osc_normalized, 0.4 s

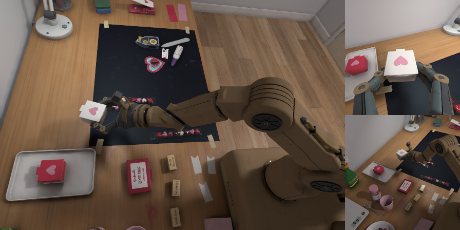R 556 -220 99, 84 -30 -45, -33 -94 1, 51, tips 0 -35 122, 10 30 123, -10 30 123. Camera 470 66 625, -20 -46 -87, -98 11 17

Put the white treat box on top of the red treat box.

[0.022, 0.559, -0.003, -0.002, 0.004, 0.350, 0.32, 0.000, 0.000, 0.000, 0.000, 0.000, 0.000, 0.000, 0.000, 0.000]
